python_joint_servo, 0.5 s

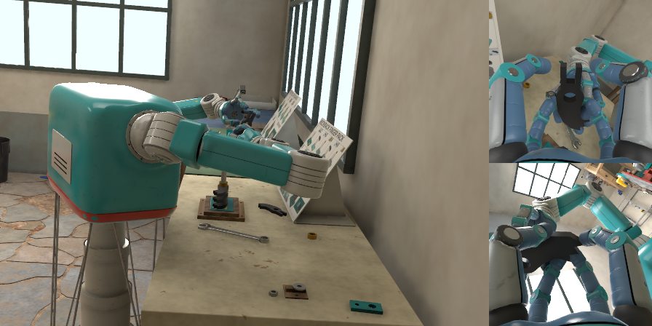R joints 64 59 -67 120 0 17 8, 385 -8 238, 0 100 1, -94 0 34, 27, tips 0 -34 123, 22 0 122, 0 7 122, -15 0 123. L joints 60 51 -46 110 -41 29 -71, 436 10 289, 1 -100 -2, -25 -2 97, 59, tips 0 36 123, 36 0 123, 0 -36 123, -36 0 123. Torso joints 425. Base. Camera -467 -1390 549, 53 82 -23, 85 -53 8
right.servo_j([1.120, 1.032, -1.161, 2.099, 0.006, 0.297, 0.143])
right.gripper.move(0.027)
right.move_thumb(0.000, -0.034, 0.123)
right.move_index(0.022, 0.000, 0.122)
right.move_middle(0.000, 0.007, 0.122)
right.move_ring(-0.015, 0.000, 0.123)
left.servo_j([1.046, 0.889, -0.811, 1.917, -0.724, 0.514, -1.238])
left.gripper.move(0.059)
left.move_thumb(0.000, 0.036, 0.123)
left.move_index(0.036, 0.000, 0.123)
left.move_middle(0.000, -0.036, 0.123)
left.move_ring(-0.036, 0.000, 0.123)
torso.move(0.425)
base.move(0.000, 0.000, 0.000)

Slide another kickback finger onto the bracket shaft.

right.servo_j([1.399, 1.226, -1.393, 2.198, -0.057, 0.299, 0.329])
right.gripper.move(0.012)
right.move_thumb(0.000, -0.011, 0.114)
right.move_index(-0.006, -0.003, 0.105)
right.move_middle(0.000, -0.016, 0.105)
right.move_ring(0.015, -0.003, 0.102)
left.servo_j([1.052, 1.090, -0.778, 1.957, -0.697, 0.673, -1.173])
left.gripper.move(0.058)
left.move_thumb(0.000, 0.036, 0.124)
left.move_middle(0.000, -0.035, 0.123)
left.move_ring(-0.035, 0.000, 0.123)
